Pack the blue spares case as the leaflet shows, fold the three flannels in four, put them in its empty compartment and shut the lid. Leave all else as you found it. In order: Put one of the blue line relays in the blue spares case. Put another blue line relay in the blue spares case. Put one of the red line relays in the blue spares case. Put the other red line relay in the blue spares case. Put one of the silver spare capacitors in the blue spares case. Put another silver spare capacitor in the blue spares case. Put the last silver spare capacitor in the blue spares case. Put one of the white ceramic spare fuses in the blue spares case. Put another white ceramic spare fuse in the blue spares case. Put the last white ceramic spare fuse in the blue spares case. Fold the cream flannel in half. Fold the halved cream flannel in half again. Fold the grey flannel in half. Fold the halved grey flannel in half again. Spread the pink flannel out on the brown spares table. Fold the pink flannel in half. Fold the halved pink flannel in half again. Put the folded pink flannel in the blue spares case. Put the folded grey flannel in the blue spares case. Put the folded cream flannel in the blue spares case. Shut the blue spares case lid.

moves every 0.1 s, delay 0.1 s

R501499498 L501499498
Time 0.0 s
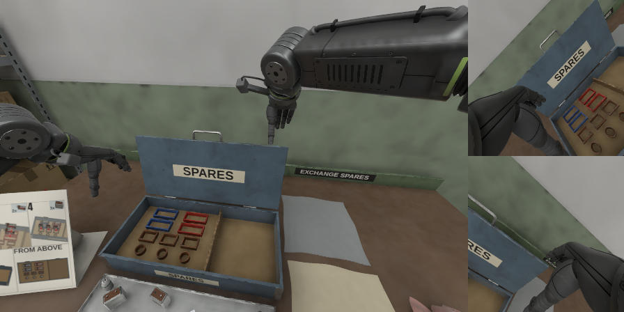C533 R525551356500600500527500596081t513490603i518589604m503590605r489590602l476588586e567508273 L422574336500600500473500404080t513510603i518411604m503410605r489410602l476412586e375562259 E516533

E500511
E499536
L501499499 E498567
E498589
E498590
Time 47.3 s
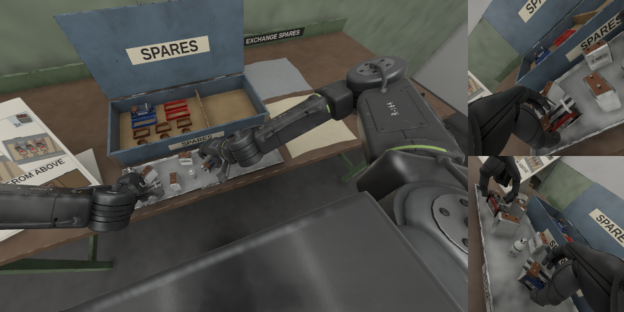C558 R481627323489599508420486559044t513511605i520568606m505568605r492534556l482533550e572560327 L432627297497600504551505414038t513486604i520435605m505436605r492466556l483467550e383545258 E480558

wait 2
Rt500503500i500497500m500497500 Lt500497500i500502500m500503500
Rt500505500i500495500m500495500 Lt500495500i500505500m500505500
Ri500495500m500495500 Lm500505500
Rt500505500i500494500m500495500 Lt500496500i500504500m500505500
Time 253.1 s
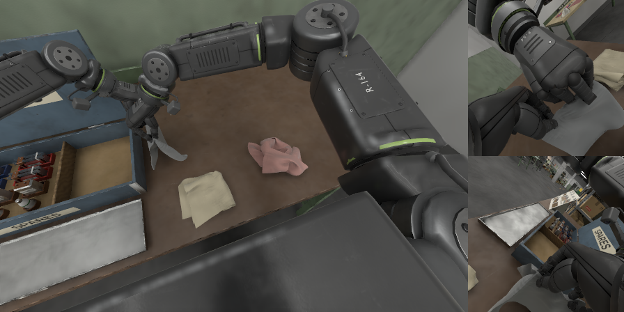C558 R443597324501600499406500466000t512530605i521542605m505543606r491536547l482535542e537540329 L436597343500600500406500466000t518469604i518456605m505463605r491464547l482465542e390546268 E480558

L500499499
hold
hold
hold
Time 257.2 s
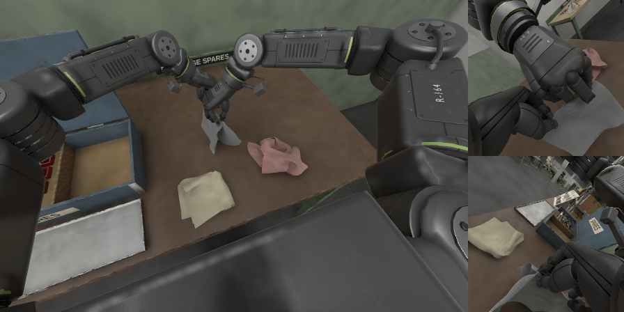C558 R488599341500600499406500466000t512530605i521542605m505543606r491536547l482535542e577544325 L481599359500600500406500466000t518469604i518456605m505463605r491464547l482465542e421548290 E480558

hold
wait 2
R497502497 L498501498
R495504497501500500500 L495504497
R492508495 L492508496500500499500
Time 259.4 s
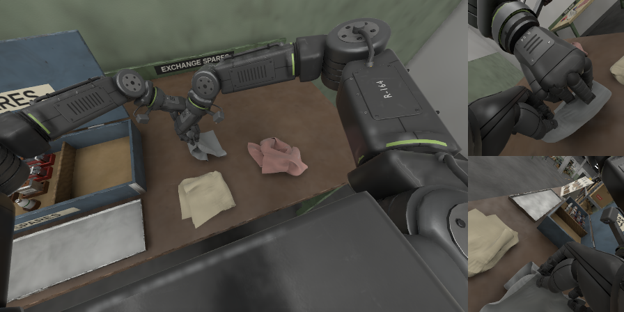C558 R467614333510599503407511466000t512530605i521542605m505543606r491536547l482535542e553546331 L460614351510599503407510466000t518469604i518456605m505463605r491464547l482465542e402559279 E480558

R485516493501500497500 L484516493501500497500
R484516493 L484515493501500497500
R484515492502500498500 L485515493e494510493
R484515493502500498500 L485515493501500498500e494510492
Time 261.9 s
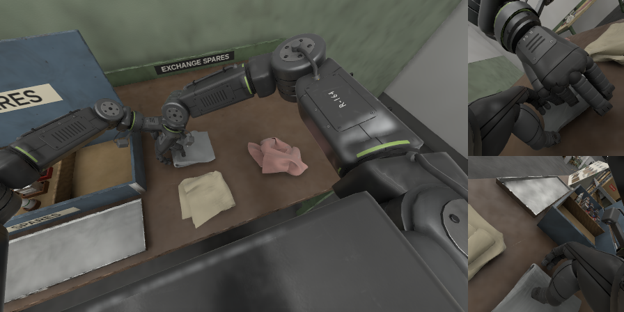C558 R451628327517598506407518467042t513513604i520567605m505567605r492534555l482533549e532552329 L443628346517598506407518467041t512488604i520433606m505434605r492467554l482467547e395569269 E480558

R500493499499500502500i500499500 L500493499t500499500r500500501l500500501
R500494499499500502500t500501500 L499493499499500502500l500500501
R500494498 Ll500500501
R500495498500500502500 L500495499
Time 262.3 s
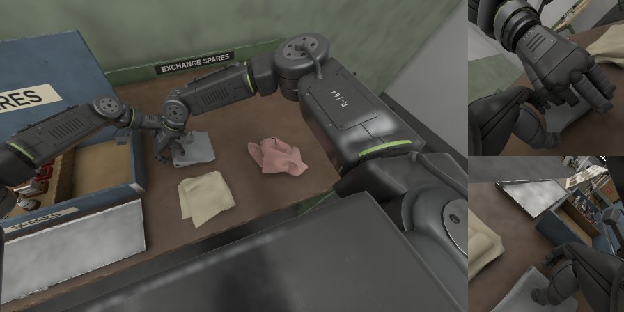C558 R450626327515599504407515466041t513512604i520566605m505566605r492534555l482533550e534551330 L443626346514599505407515466041t512487604i520434606m505434605r492466555l482467549e394567270 E480558

L501496499500500501500
R501498499500500501500
R501499499
hold
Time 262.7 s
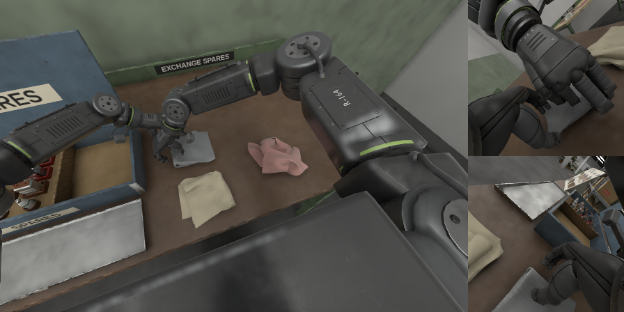C558 R450625326513599504407514466041t513513604i520566605m505566605r492534555l482533550e534551330 L443625346513599504407514466041t512487604i520434606m505434605r492466555l482467549e394566270 E480558

hold
hold
hold
R502499499 L502499499
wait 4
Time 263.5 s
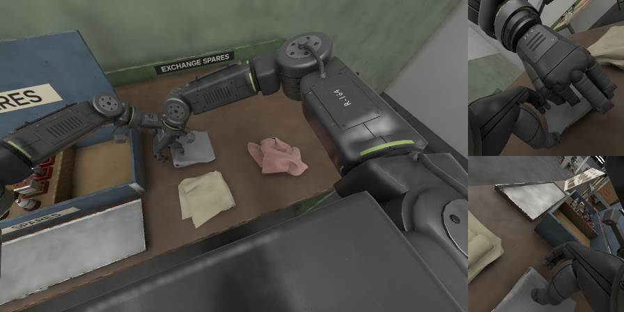C558 R450625326513599504407514466041t513513604i520566605m505566605r492534555l482533550e534551330 L443625346513599504407514466041t512487604i520434606m505434605r492466555l482467549e394566270 E480558

R504492500499501502500 L501492499499499502500
R508484501499501503500 L501483499499498504500
R516472502498502506500 L500471496498497506500
R524465502498504507500 L499463494497495508500e493469498
R534465504498508507500 L498464490497490507500e490466494
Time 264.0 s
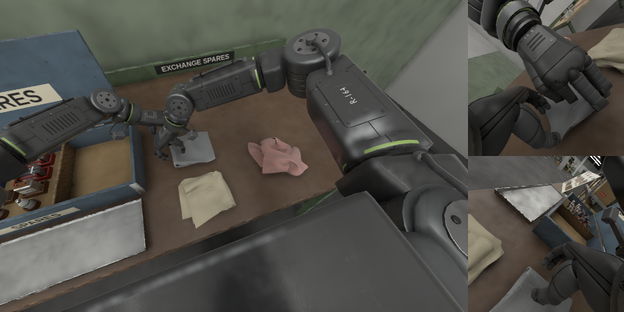C558 R452621327510599503406511467041t513513604i520566605m505566605r492534555l482533550e539549330 L443621345510599504407510465041t512487604i520434606m505434605r492466555l482467549e393562270 E480558

R542470505499513505500 L498468487497485506500e487467488
R550476505499517504500 L498473483498481504500
R555478505499519503500e562478489 L497476480498480503500
R558479506499519503500e563481485 L499478479498479502500e489470482
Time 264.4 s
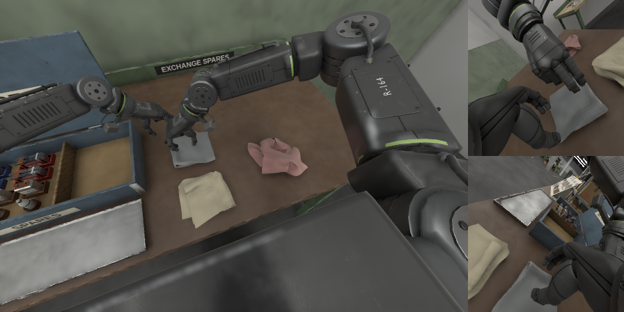C558 R464611329503600501402504479041t513513604i520566605m505566605r492534555l482533550e555543330 L442610342502600501413502452041t512487604i520434606m505434605r492466555l482467549e389552266 E480558

R557480507499519502500e561485481 L501481480498479502500e491470484
R550484507499520501500e551489481 L503485482498479501500e495471487
R541488507499521499500e538492483 L503489485499479501500
R534491507499522498500e531491484 L503492487499479500500
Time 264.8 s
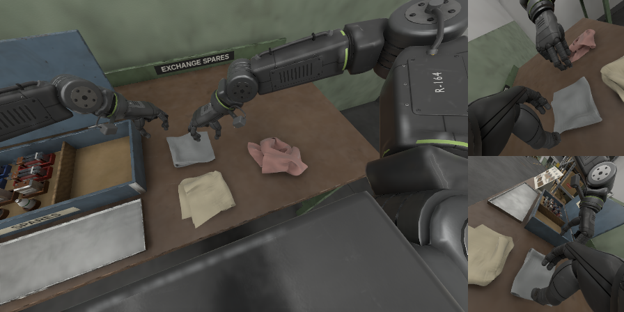C558 R484604331500600500400500504041t513513604i520566605m505566605r492534555l482533550e579536323 L441603335499600499429499430041t512487604i520434606m505434605r492466555l482467549e384539259 E480558

R530492508499522498500 L503492488499479500500
R530492508499523498500 L504492487498478500500
R531492508500523498500 L505492486498478501500
R532492508500523498500 L506493486498478501500
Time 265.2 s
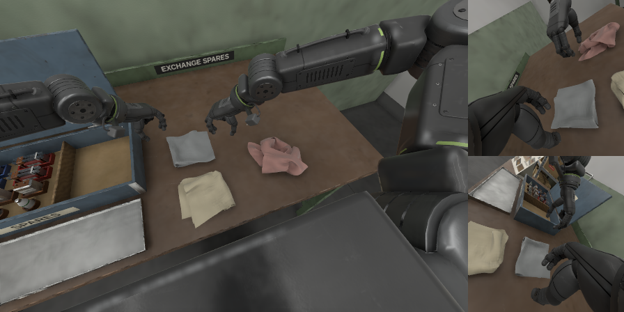C558 R493601334501600498403502526041t513513604i520566605m505566605r492534555l482533550e586534319 L442601332499600498445498417041t512487604i520434606m505434605r492466555l482467549e385534258 E480558

R532492508500522498500 L506492486499479501500
R531492508499522498500 L505493486499479501500
R530492508499522498500 L505492487499479500500e503491501
R528493507500520498500 L504493488499481500500e504491502
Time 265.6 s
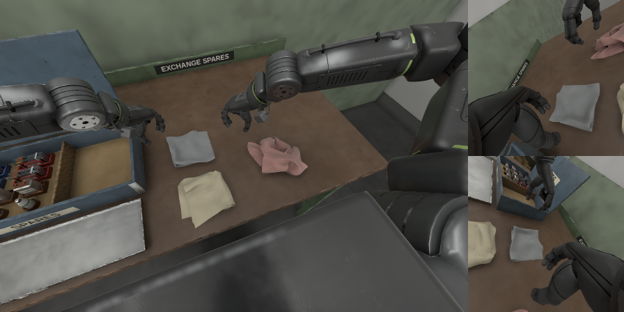C558 R505598337503600497415504552041t513513604i520566605m505566605r492534555l482533550e596536312 L444598327498600496469496405041t512487604i520434606m505434605r492466555l482467549e385530257 E480558

R524494506500517498500 L504494489499483500500
R519495504500514499500 L503495491499487501500
R514496503500510499500 L502497493499490501500
R508497501500506499500
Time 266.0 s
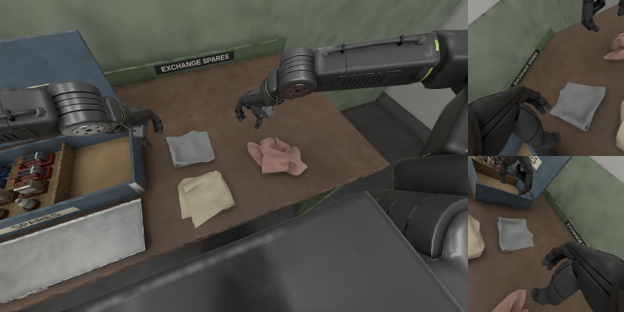C558 R512597339503600496427505568041t513513604i520566605m505566605r492534555l482533550e601537308 L445597324499600495488495401041t512487604i520434606m505434605r492466555l482467549e386528257 E480558

L501499497
hold
L500499499
hold
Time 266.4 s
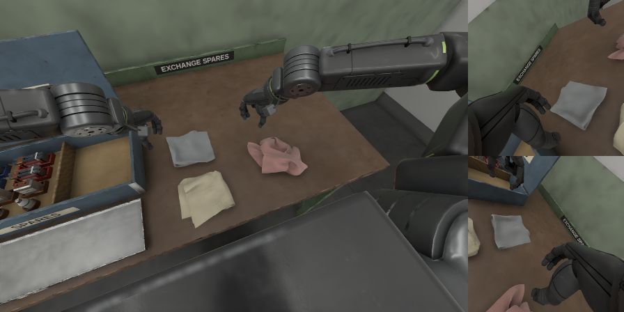C558 R514596340504600496429506571041t513513604i520566605m505566605r492534555l482533550e601537308 L445596323499600494491494401041t512487604i520434606m505434605r492466555l482467549e386528258 E480558

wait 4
R499499499 L499500498
hold
hold
L500499499
R500500499
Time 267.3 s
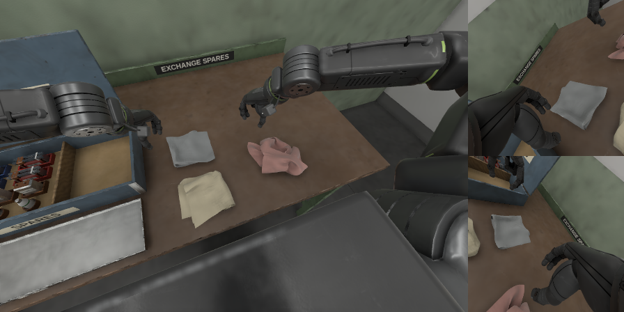C558 R514596340504600496429506571041t513513604i520566605m505566605r492534555l482533550e601537308 L445596323499600494491494401041t512487604i520434606m505434605r492466555l482467549e386528257 E480558

hold
B499497500
B498489500
B496476500
B494463501
B492452501
